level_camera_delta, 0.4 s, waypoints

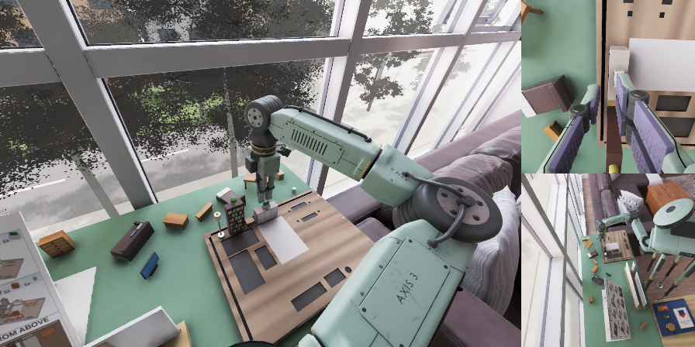R 5 407 440, -2 100 0, 51 1 -86, 19. Base. Head -4 37. Camera 531, 0 60 80, 100 0 0

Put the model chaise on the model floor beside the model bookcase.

R427508562494476507554 B500500500
